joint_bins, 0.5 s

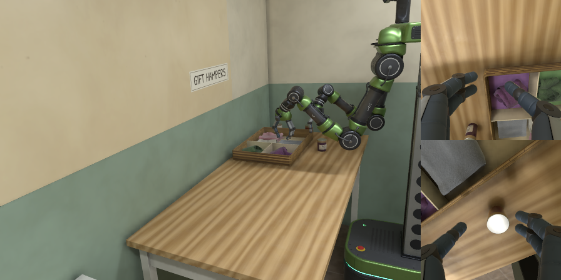R joints -17 3 128 28 -97 148, 445 -51 914, 2 3 -100, -48 -87 -4, 77, tips 0 -48 145, 12 47 147, -12 47 147. L joints 13 17 121 16 -100 163, 546 297 967, 0 1 -100, 98 -21 0, 43, tips 0 31 145, 12 -29 147, -12 -29 147. Torso joints 568. Base. Camera 50 1968 1500, 47 -83 -29, -88 -47 -8

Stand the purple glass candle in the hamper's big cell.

118 100 118 113 167 131 158 128 128 128 128 128 128 128 128 128 128 128 128 128 128 128 86 128 128 128 128 128 128 128 128 128 128 128 128 128
